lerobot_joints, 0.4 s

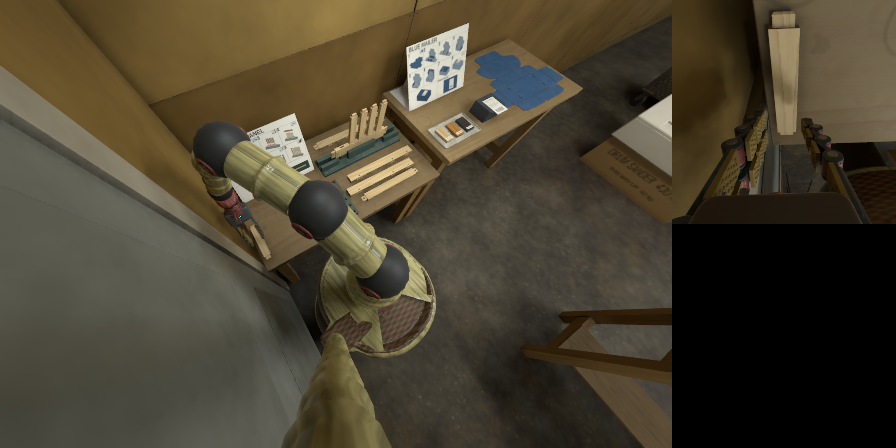R joints -19 50 22 80 14 51 15, 514 221 82, -42 5 -91, -13 -99 0, 43. Torso joints 273. Base. Camera 25 158 1040, 30 -25 -92, -63 -77 1
{"j1.pos": -18.9, "j2.pos": 49.7, "j3.pos": 21.5, "j4.pos": 80.5, "j5.pos": 13.8, "j6.pos": 51.3, "j7.pos": 15.5, "grip.pos": 33, "t1.pos": 273.2, "forward.pos": 0.0, "left.pos": 0.0, "turn_left.pos": 0.0}

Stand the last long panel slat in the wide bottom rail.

{"j1.pos": -18.8, "j2.pos": 52.9, "j3.pos": 22.6, "j4.pos": 78.9, "j5.pos": 14.3, "j6.pos": 48.8, "j7.pos": 14.6, "grip.pos": 33, "t1.pos": 273.1, "forward.pos": 0.0, "left.pos": 0.0, "turn_left.pos": 0.0}
